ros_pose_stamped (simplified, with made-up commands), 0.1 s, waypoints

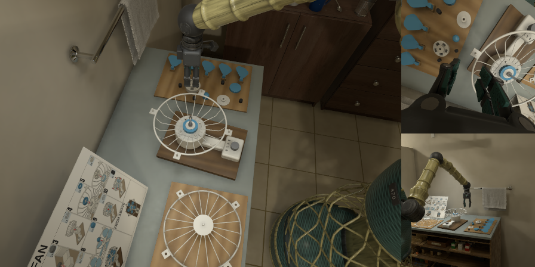R 827 -338 214, 0 1 -100, -12 99 1, 46. Base. Camera 721 311 939, 5 -50 -86, -99 -16 4
pose: {position: {x: 0.8269, y: -0.3377, z: 0.2138}, orientation: {x: 0.063, y: -0.998, z: -0.003, w: 0.000}}
gripper: {position: 0.0458}
base: {forward: 0.0000, left: 0.0000, turn_left: 0.000}

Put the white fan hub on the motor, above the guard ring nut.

pose: {position: {x: 0.8347, y: -0.3868, z: 0.1976}, orientation: {x: 0.105, y: -0.995, z: 0.001, w: -0.001}}
base: {forward: 0.0000, left: 0.0000, turn_left: -0.001}
